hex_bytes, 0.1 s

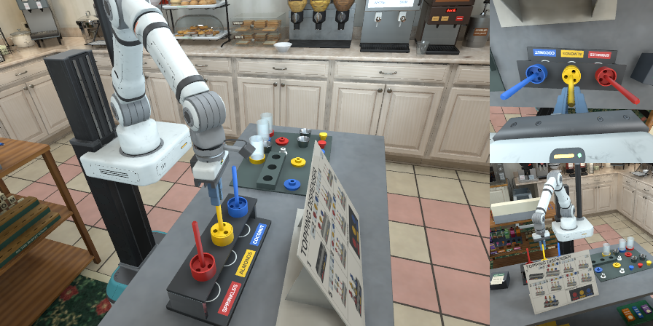R -94 464 573, 0 100 1, -23 1 -97, 11. Base. Camera 690, -3 54 84, 100 6 0

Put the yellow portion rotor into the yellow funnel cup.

7F8800839800800800EFA800800800
